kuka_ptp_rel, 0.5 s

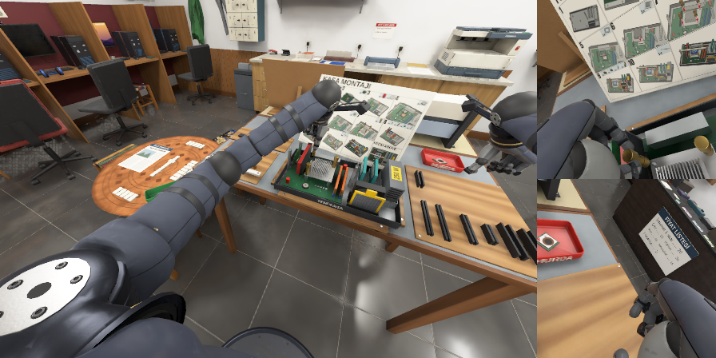R joints 98 24 -95 42 -119 84 -106, 747 -343 920, 0 1 -100, 56 -83 -1, 25, tips 17 19 106, 16 75 108, 6 44 74, -10 40 66, -21 39 60. L joints 75 14 -48 72 29 -98 50, 698 126 918, -2 1 -100, -96 -28 2, 4, tips 15 -34 124, 16 -60 125, 7 -45 63, -10 -43 56, -22 -42 51. Torso joints 545. Base. Camera 125 36 1263, 66 32 -68, 44 -90 0

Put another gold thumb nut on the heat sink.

R: PTP_REL {A1 -0.03, A2 -0.05, A3 0.01, A4 -0.18, A5 0.02, A6 -0.07, A7 -0.10}
R: GRIP(25.4)
L: PTP_REL {A1 -1.76, A2 0.13, A3 -0.63, A4 0.57, A5 -1.15, A6 1.45, A7 0.81}
L: GRIP(0.1)
